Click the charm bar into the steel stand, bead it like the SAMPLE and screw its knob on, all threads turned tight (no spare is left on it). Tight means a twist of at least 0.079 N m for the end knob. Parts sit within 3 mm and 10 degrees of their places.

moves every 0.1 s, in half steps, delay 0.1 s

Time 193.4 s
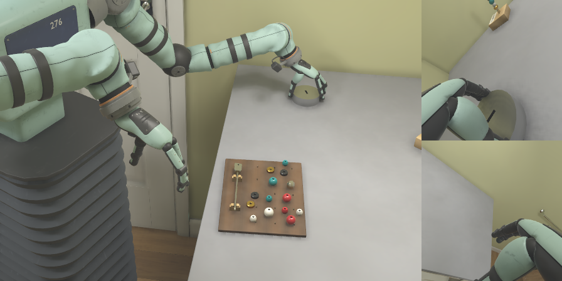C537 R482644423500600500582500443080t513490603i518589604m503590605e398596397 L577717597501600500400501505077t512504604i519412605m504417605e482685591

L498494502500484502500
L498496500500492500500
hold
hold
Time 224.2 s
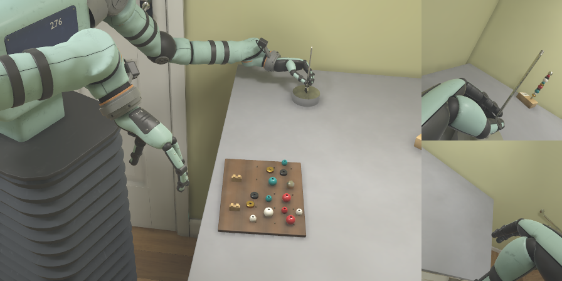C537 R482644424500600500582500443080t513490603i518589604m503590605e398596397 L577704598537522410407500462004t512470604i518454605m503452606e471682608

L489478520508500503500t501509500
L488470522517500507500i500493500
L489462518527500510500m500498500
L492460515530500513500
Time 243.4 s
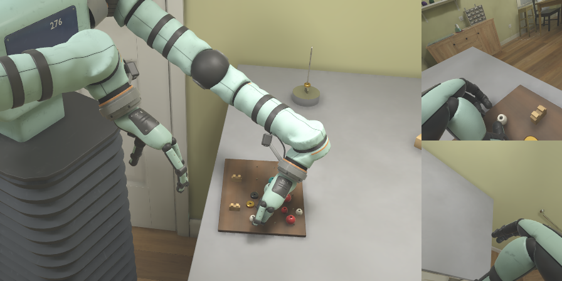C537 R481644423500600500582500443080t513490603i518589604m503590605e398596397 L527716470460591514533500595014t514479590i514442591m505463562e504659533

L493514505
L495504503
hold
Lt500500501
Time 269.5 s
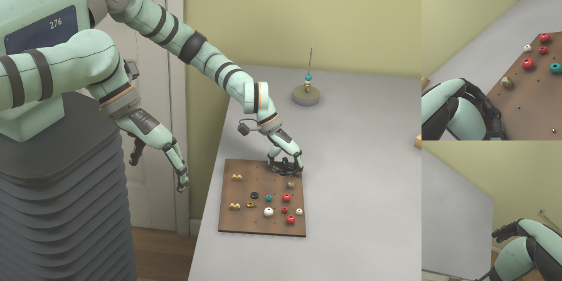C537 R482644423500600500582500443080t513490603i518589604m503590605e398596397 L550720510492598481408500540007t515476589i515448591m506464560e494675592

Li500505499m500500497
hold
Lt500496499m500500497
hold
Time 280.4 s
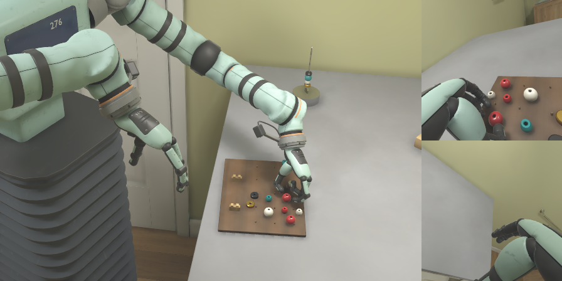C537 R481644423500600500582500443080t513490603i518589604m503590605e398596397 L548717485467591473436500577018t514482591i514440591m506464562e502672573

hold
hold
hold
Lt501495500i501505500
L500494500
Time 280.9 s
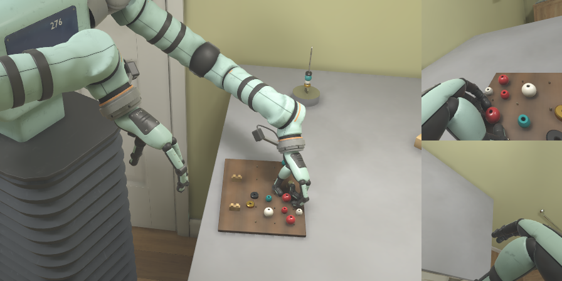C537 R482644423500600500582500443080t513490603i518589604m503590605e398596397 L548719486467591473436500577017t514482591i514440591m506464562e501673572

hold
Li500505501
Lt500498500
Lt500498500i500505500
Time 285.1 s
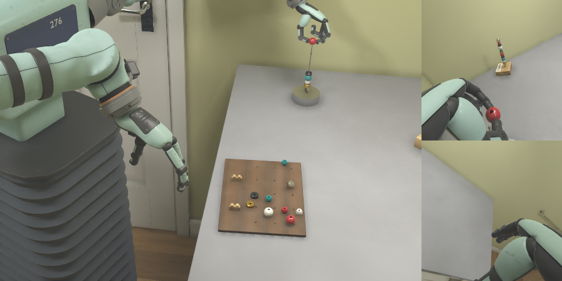C537 R482644424500600500582500443080t513490603i518589604m503590605e398596397 L577674596492590458402500520008t515476590i515447591m506462553e485640628

L498498502
hold
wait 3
L496496497
hold
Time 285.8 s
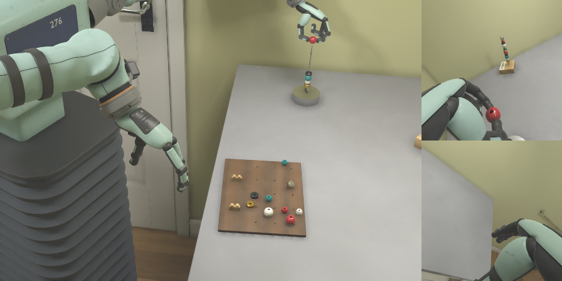C537 R482644424500600500582500443080t513490603i518589604m503590605e398596397 L577675597492591459402500520008t515476590i515447591m506462553e485640628

hold
hold
L496504501
L496512501
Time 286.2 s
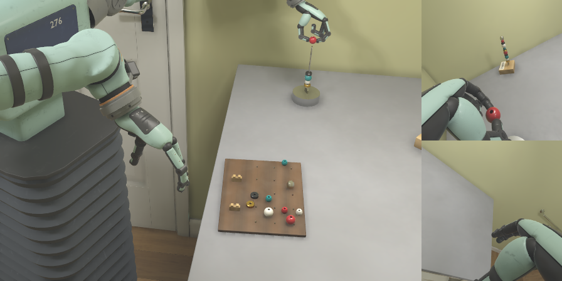C537 R482644424500600500582500443080t513490603i518589604m503590605e398596397 L577675597492591459402500520008t515476590i515447591m506462553e485640628

L496514499
L496510499
L498504500
hold
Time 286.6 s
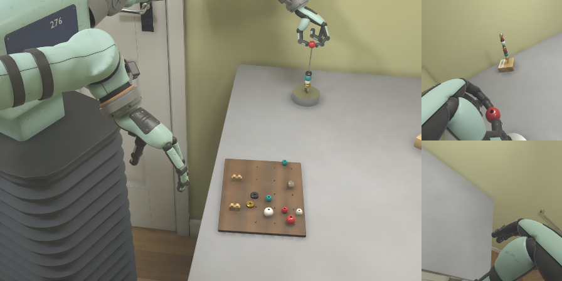C537 R482644424500600500582500443080t513490603i518589604m503590605e398596397 L577678597492591458402500520008t515476590i515447591m506462553e485642627

L496496499
hold
L496498499
L496508499
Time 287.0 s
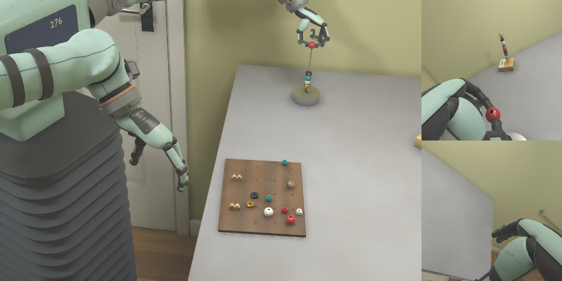C537 R482644424500600500582500443080t513490603i518589604m503590605e398596397 L577679597492591459402500520008t515476590i515447591m506462553e485642627

L496522499
L498540500
L496554499
L496554499
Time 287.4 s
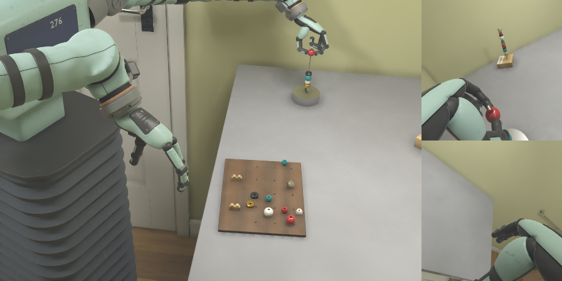C537 R482644424500600500582500443080t513490603i518589604m503590605e398596397 L577686597492591458402500520008t514476590i515447591m506462553e485646626

L496550499
L496538499
L496522499
L496508499
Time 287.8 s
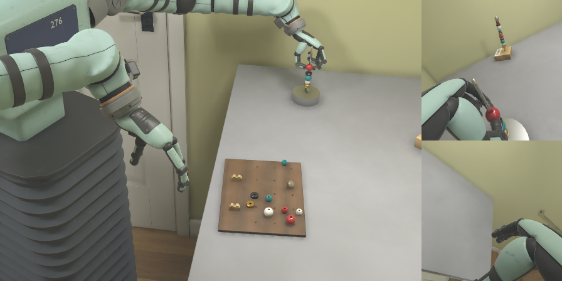C537 R482644424500600500582500443080t513490603i518589604m503590605e398596397 L577697597492591458402500520008t514476590i515447592m506462553e485653623

hold
hold
L496494499t501498499i500504498
Lt500499500i500501500
L496492499t500501500i500499500
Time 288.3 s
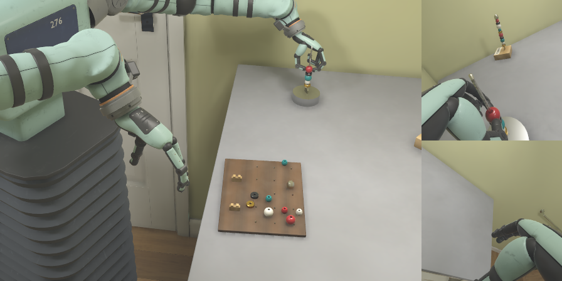C537 R482644424500600500582500443080t513490603i518589604m503590605e398596397 L577697597492591459402500520008t515476590i515447592m506462553e485653623

L498488500i500499500
L498472502t499502500i500499500
L499452506t499503500i500498500
L500426510t499506501i499495499m500500501
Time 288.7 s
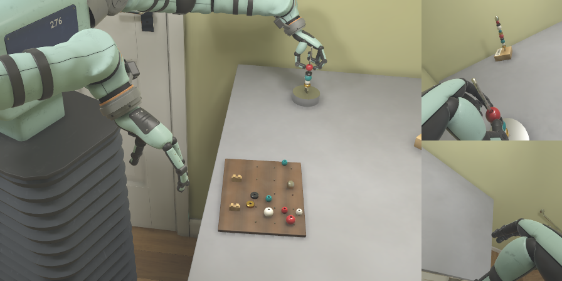C537 R482644424500600500582500443080t513490603i518589604m503590605e398596397 L577693597492591459402500520011t514477590i515445592m506462553e485650624

L498406510t500503500m500501505
L489402492m500500505
L481414467i500499500m500500505
L472442437m500500505
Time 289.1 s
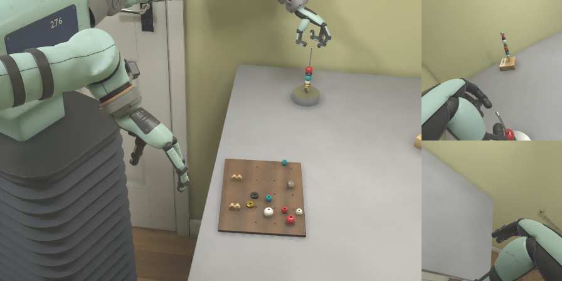C537 R482644424500600500582500443080t513490603i518589604m503590605e398596397 L576674597492591459402500519017t514481590i514440591m506463557e484639629

L463472413
L459500404502502500500m500500503
L457522404504504499500
L457532406504504499500
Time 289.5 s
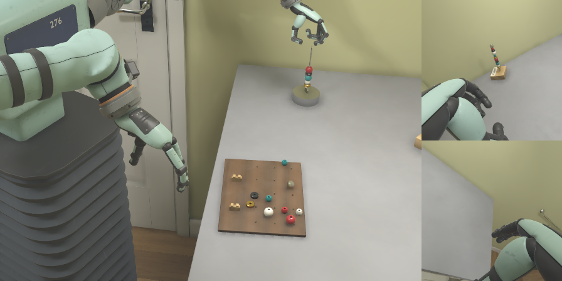C537 R482644423500600500582500443080t513490603i518589604m503590605e398596397 L570670580492591460402500520016t514481590i514440591m506463561e482635631

L456536408504504499500e511506492
L456536410504504499500e519516485
L456536410504504499500e524522480
L456536408504504499500e527534474
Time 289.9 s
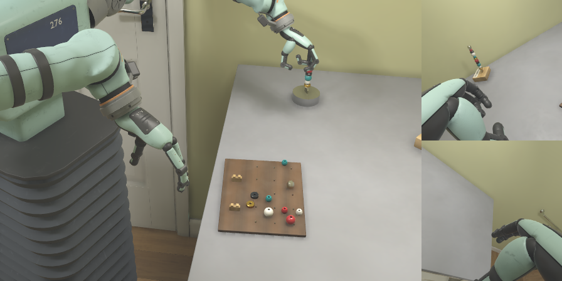C537 R482644424500600500582500443080t513490603i518589604m503590605e398596397 L560680558492593465403500523016t514481590i514440591m506463562e486637628

L456536408504504499500e530548464
L458536408504504499500
L458536408505504497500
L456536408505504497500
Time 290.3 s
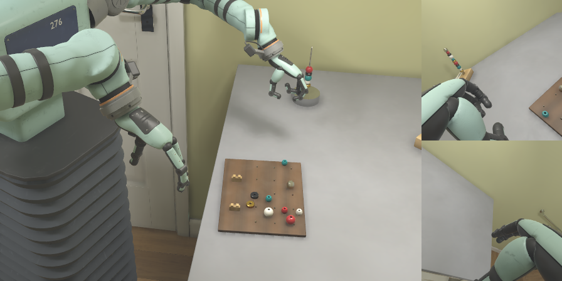C537 R482644424500600500582500443080t513490603i518589604m503590605e398596397 L551689537492595469403500525016t514481590i514440591m506463562e493649619

L458534408506504499500
L458534408506502499500
L458536408504502499500
L456536410504504499500
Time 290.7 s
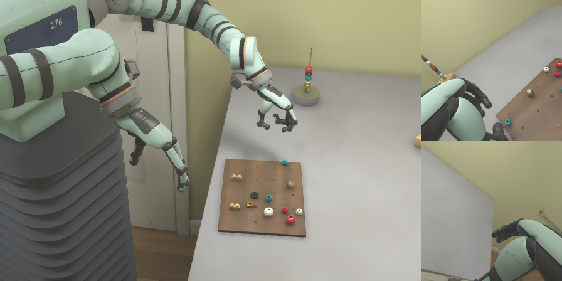C537 R482644423500600500582500443080t513490603i518589604m503590605e398596397 L543697519492596473404500527016t514481590i514440591m506463562e497659607

L458536410505504497500
L458536410505504497500
L459534414504504499500
L467526430504502499500
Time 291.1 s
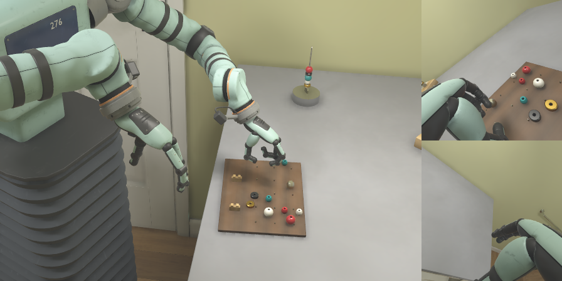C537 R482644423500600500582500443080t513490603i518589604m503590605e398596397 L533707496493597478405500530016t514481590i514440591m506463562e498674584

L474518449504502499500
L484510473
hold
hold
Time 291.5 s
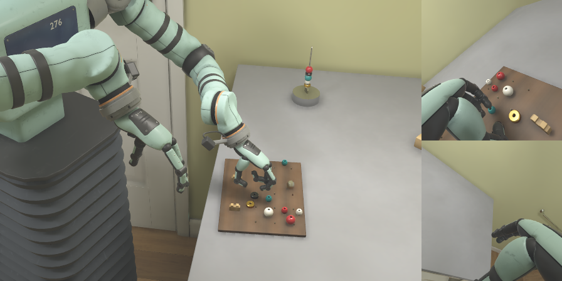C537 R482644423500600500582500443080t513490603i518589604m503590605e398596397 L528711487493598481405500531016t514481590i514440591m506463562e497677577

hold
hold
hold
L500498502
hold
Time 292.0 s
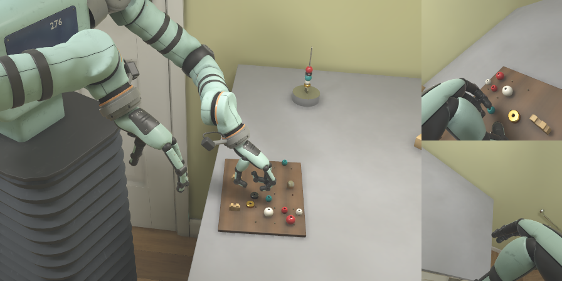C537 R482644423500600500582500443080t513490603i518589604m503590605e398596397 L529711487493598480405500531016t514481590i514440591m506463562e497677577

hold
L496502497500492500500
L495506493500482500500
L494510489498476500500
L492514485498474500500
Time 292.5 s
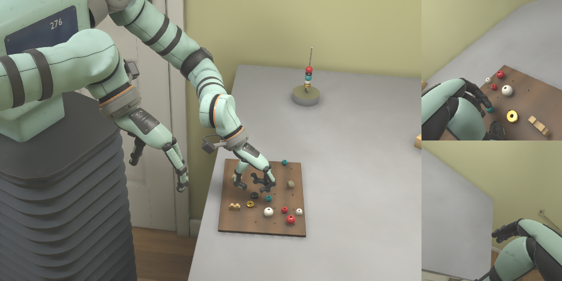C537 R482644423500600500582500443080t513490603i518589604m503590605e398596397 L528712486495598480403500523016t514481590i514440591m506463562e495680573

L492518485500476498500
L492522489500480498500
L495522493500488500500
L498518498
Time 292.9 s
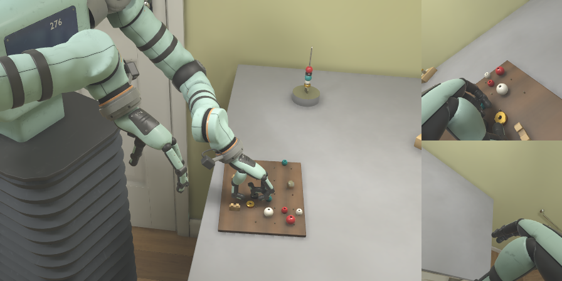C537 R481644423500600500582500443080t513490603i518589604m503590605e398596397 L527718483499598479400500506016t514481590i514440591m506463562e490684567

L498510500
hold
hold
hold
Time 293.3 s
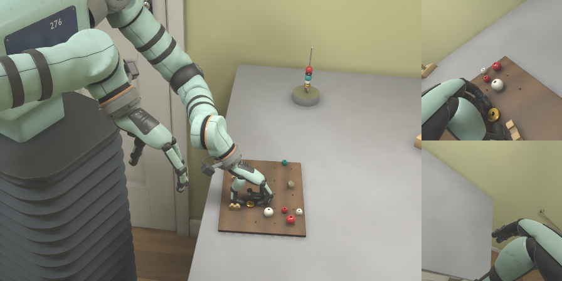C537 R481644423500600500582500443080t513490603i518589604m503590605e398596397 L527720483499598479400500505016t514481590i514440591m506463562e490684567

Lt500495501i500505501
L500500502
hold
Li501505500
L500500502t500498500i500501500
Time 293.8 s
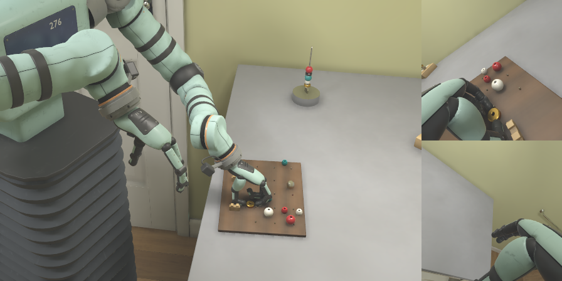C537 R481644423500600500582500443080t513490603i518589604m503590605e398596397 L527720483499598479400500505009t514476591i515446592m506463562e490684567

hold
Lt500497500i500499500
L500498502t500500499i500503499
Lt500498499i501505498m500500498
Li501506498m500500497
Lt500497499
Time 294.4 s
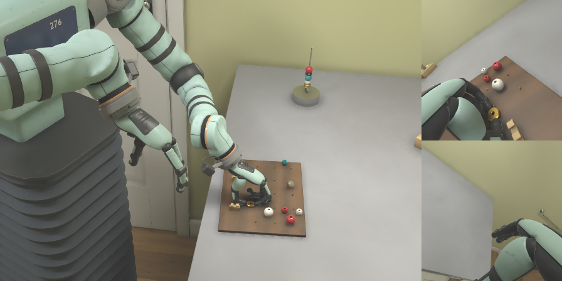C537 R482644423500600500582500443080t513490603i518589604m503590605e398596397 L527720483499598479400500505007t514475590i515447591m506463561e490684567

L498498502t500498499i500503499m500500497
L498500500t500499500i500502500
Lm500500497
L498498500m500500499
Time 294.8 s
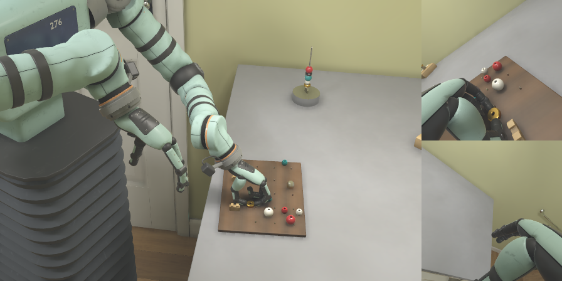C537 R481644423500600500582500443080t513490603i518589604m503590605e398596397 L527720483499598479400500505007t514475590i515448591m506463558e490684567

hold
Lt500498499
Li501503499m500500499
L498500500t501497499i501504499m500500498
Li501504498
Lm500500498
Lt500496499i500505499m500499498
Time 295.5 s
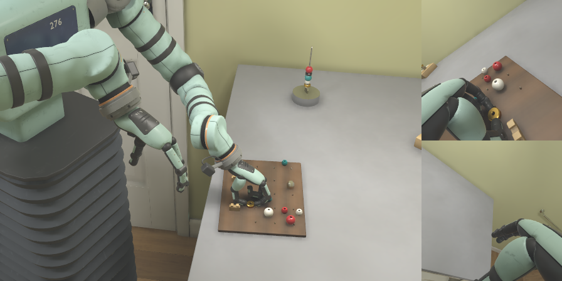C537 R481644423500600500582500443080t513490603i518589604m503590605e398596397 L527720483499598479400500505007t515475590i515448591m506463555e490684567

hold
hold
L500480502
L501462506
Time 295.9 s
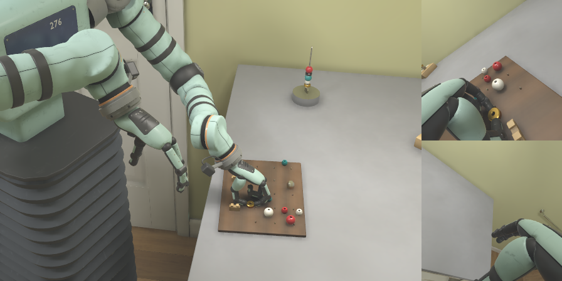C537 R481644423500600500582500443080t513490603i518589604m503590605e398596397 L527719483499598479400500505007t515475590i515448592m506462553e490684567

L511452530t501497499i501503498
L523450558500502498500t500498500i500502499m500501501
L534454580m500501502e519474570
L538460591500504500500t500498499i500503499
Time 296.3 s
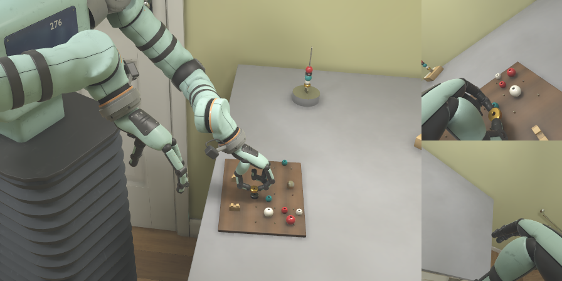C537 R481644423500600500582500443080t513490603i518589604m503590605e398596397 L531709491499598479400501506007t515475591i515448592m506462554e493681577

L539462596t501497498
L540464594502504500500t501496498i501504498
L540464592
L540462594500502500500t500496499i501505498m500500499
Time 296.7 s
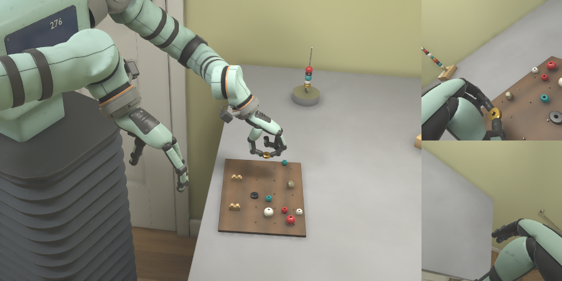C537 R482644423500600500582500443080t513490603i518589604m503590605e398596397 L540702512498598479400500510007t515475590i515448592m506463555e494673596

L538462593500504500500m500499498
L538464593t500495499
L540464594500502500500
L540462592500504500500
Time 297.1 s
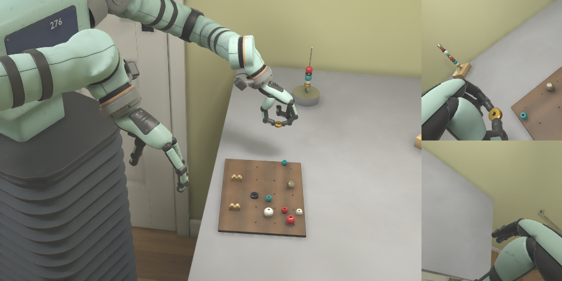C537 R482644423500600500582500443080t513490603i518589604m503590605e398596397 L549694533498598479401500512007t515475591i515449592m506462553e491660613

L538462591
L538464593502502500500
L538464591502504500500
L538462591
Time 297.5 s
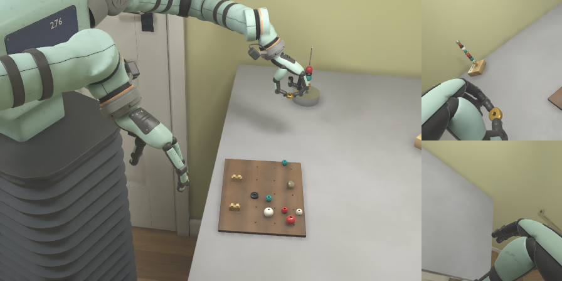C537 R482644424500600500582500443080t513490603i518589604m503590605e398596397 L557687551497598479401500514007t515475591i515449592m506462553e488651622

L538462591500502500500
L538464591500502500500
L536466589502504500500e490486511
L534470589
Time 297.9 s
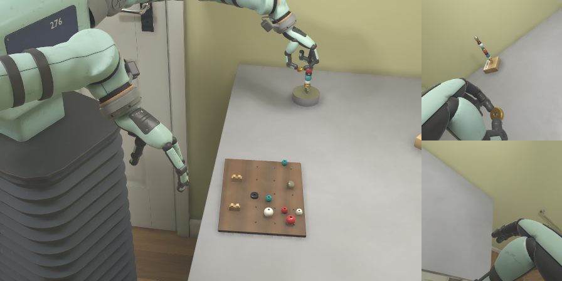C537 R482644424500600500582500443080t513490603i518589604m503590605e398596397 L566679572496598478401500517006t515475591i515449592m506462553e484642628

L535480585502502498500
L534490580500502498500
L524496563500502500500
L516500541
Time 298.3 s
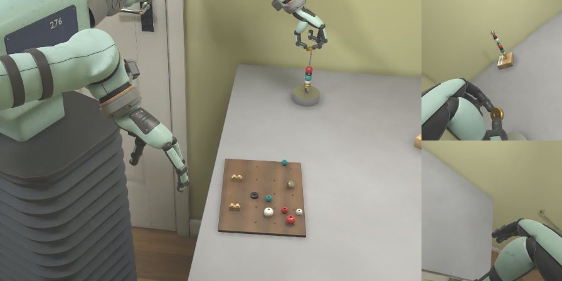C537 R482644424500600500582500443080t513490603i518589604m503590605e398596397 L575675591496598478402500519006t515475591i515449592m506462553e484641628

L507500521
L499496506502500498500
hold
Lt500497498i500503499m500501501
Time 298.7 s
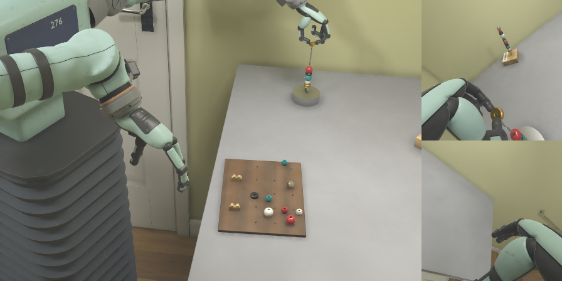C537 R482644424500600500582500443080t513490603i518589604m503590605e398596397 L577676597496598479402500520006t515475591i515449592m506462553e485642627

Li500502499m500501502
hold
Lm500500502
L496496497
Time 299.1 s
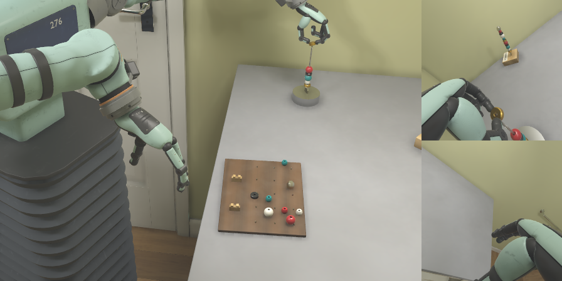C537 R482644424500600500582500443080t513490603i518589604m503590605e398596397 L577676597496598479402500520006t515475590i515449592m506463555e485642627

hold
hold
hold
L497502504
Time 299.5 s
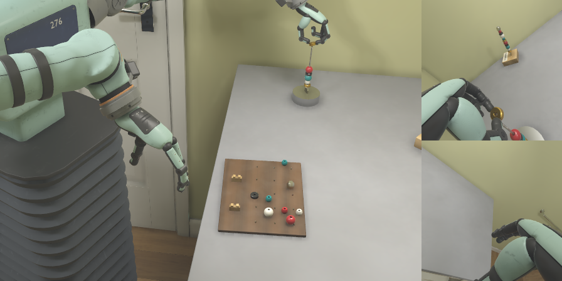C537 R482644424500600500582500443080t513490603i518589604m503590605e398596397 L577676597496598479402500520006t515475590i515449592m506463556e485642627

L497508506
L495510503
L496510499
L496506499
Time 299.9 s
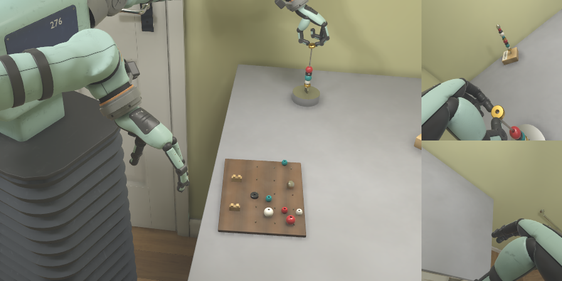C537 R482644424500600500582500443080t513490603i518589604m503590605e398596397 L577678598496598479402500520004t515473589i515450591m506463556e485643627

L498500500t500499500i500502499m500500501
Lt500500501i500501501m499501506
Lt500497501i501504501
Lt499496501i500504501
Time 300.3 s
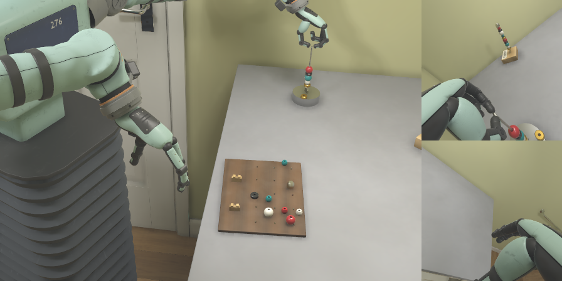C537 R482644424500600500582500443080t513490603i518589604m503590605e398596397 L577679598496598479402500520001t515472590i516452592m505464561e485644627

Lt500496501i501505500
L496494497t500503501i499495500
L493488491504502499500t500509501i498487499
L489484480511506496500t499511500i497484499
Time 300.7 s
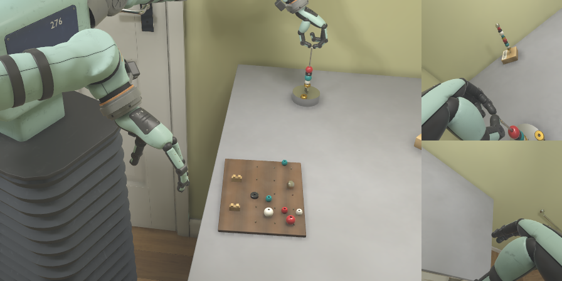C537 R482644424500600500582500443080t513490603i518589604m503590605e398596397 L577678597496598481402500521002t515472591i515449592m505464562e485643627

L481490465517508495500i499491500
L477500454526512492500i500498500
L481516456528514492500
L485532465526514492500
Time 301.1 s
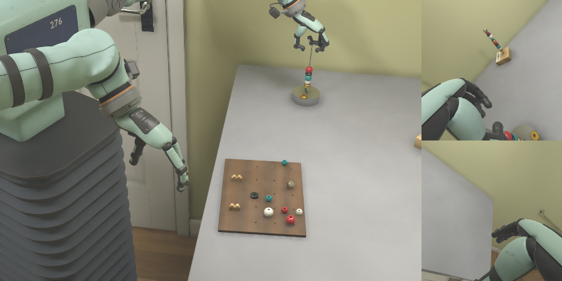C537 R482644423500600500582500443080t513490603i518589604m503590605e398596397 L573680589501600498404501529014t514480591i514441592m505464562e485641628

L493550483526512492500
L498566498523510494500
L499568504517508495500
L499562506511506496500
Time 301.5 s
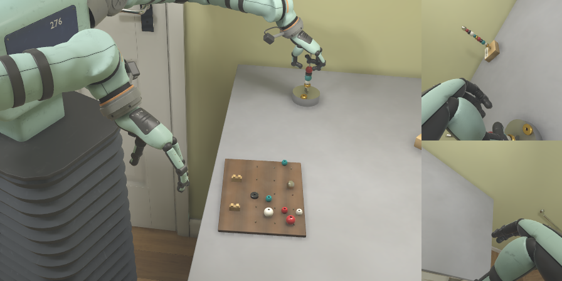C537 R482644424500600500582500443080t513490603i518589604m503590605e398596397 L573694588506599515407500536014t514480591i514441592m505464562e485647626

L499556506
L501548506502502498500
L501540506
L499530506
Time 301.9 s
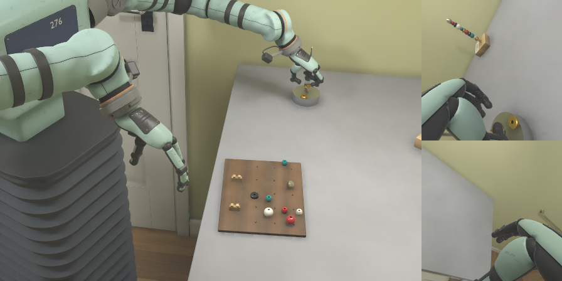C537 R482644424500600500582500443080t513490603i518589604m503590605e398596397 L574706589507598518408500538014t514480591i514441592m505464562e484653623

L497514504
hold
hold
hold
L500512502
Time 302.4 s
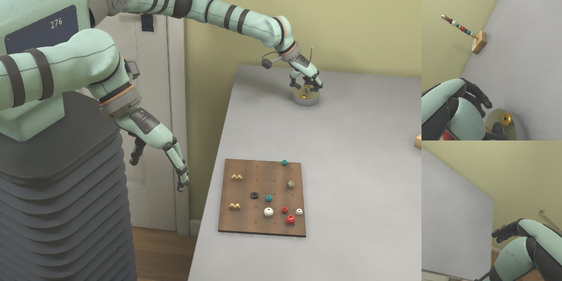C537 R482644424500600500582500443080t513490603i518589604m503590605e398596397 L574708590508598518408500538014t514480591i514441592m505464562e484654623

L501526504
L499528504
L498524502
hold
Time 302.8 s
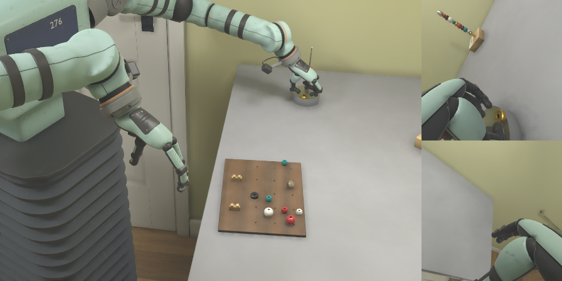C537 R482644424500600500582500443080t513490603i518589604m503590605e398596397 L575714590507598518408500538014t514480591i514441592m505464562e484658621

L496500499
hold
hold
Lt501497500i500502501
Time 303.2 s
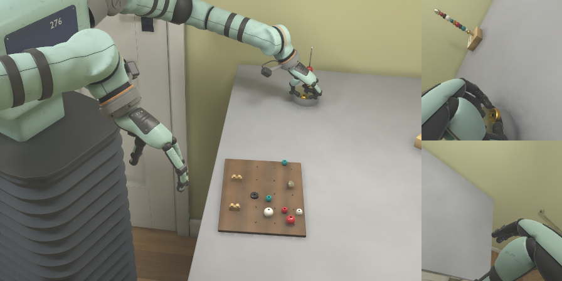C537 R482644423500600500582500443080t513490603i518589604m503590605e398596397 L575715590508598518408500538014t514480591i514441591m505464562e484658621

Lt501495500i500504501
hold
Li501505500
Lt500498500i500505500
Li501505500
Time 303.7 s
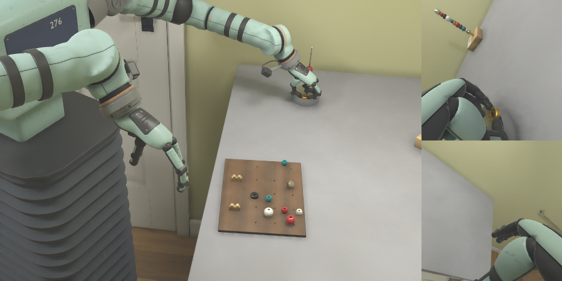C537 R482644423500600500582500443080t513490603i518589604m503590605e398596397 L575715590508598518408500538008t515475591i515446591m505464562e484658621

L496498499t500502499i500501500
Lt500499498i500502498m500500499
Lt500497498i500503498m501500497
Lt501495499i501504499
